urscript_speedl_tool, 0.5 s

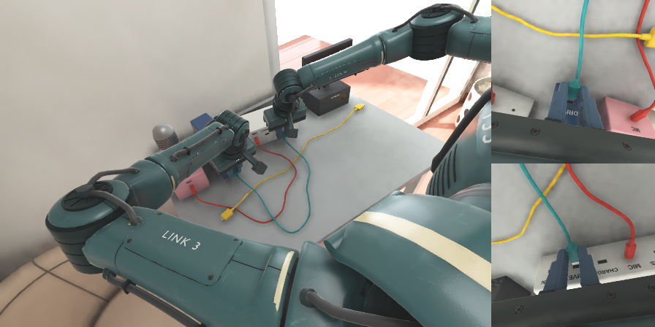R 25 511 584, -10 95 29, -95 0 -31, 16. L -127 512 452, -19 95 26, -82 0 -57, 16. Base. Camera 561, -13 73 67, 98 18 0

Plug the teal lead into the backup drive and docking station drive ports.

speedl(in_tool([-0.025, -0.001, 0.011, 0.00, 0.00, 0.00]), a=5) # right
rq_move(254) # right
speedl(in_tool([-0.024, 0.000, 0.013, 0.00, 0.00, 0.00]), a=5) # left
rq_move(255) # left
set_base([0.000, 0.000, 0.000])
